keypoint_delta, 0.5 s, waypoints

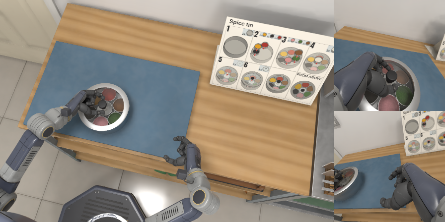R 20 1067 226, -67 64 37, 47 -1 88, 37, tips 15 12 124, 15 82 126, 6 44 74, -10 40 66, -21 39 59. L -241 1109 401, 77 64 3, 3 0 -100, 25, tips 15 -19 125, 15 -75 125, 6 -43 67, -9 -41 58, -21 -40 52. Base. Camera 1212, 0 95 32, 100 0 0

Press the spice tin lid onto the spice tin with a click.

R500500500498500496502500504t500500500i499500500m500500500l500500500 L449452494499499496499500505t500503500i500500499m500500508r499501505l500500507
